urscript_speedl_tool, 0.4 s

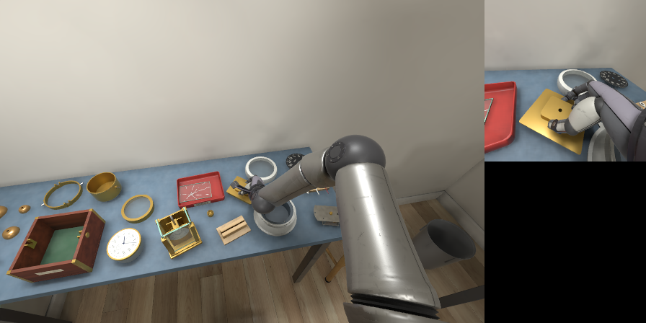R 7 652 464, -53 79 31, 51 0 86, 25, tips 11 11 104, 14 62 106, 5 37 55, -8 34 50. Base. Camera 691, 0 74 67, 100 0 0

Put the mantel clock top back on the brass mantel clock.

speedl(in_tool([0.132, -0.076, -0.132, 0.20, 0.00, -0.25]), a=5)
rq_move(221)
set_thumb([0.002, 0.004, 0.000])
set_index([0.000, 0.000, 0.000])
set_middle([0.000, 0.003, -0.006])
set_ring([0.000, 0.003, -0.004])
set_base([0.000, 0.000, 0.000])
